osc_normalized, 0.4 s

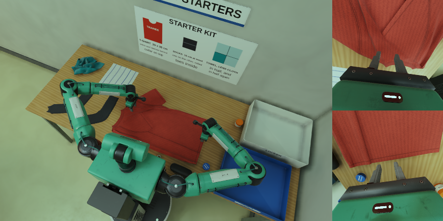R 499 -303 920, -3 1 -100, 100 3 -3, 37. L 516 257 916, -4 -1 -100, -100 -2 4, 41. Base. Camera -118 -246 2303, 45 17 -88, 40 -92 3

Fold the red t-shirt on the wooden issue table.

[0.401, 0.032, -0.037, 0.002, -0.015, 0.019, 0.25, 0.520, -0.175, -0.038, 0.016, -0.010, 0.009, 0.20, 0.000, 0.000, 0.000]
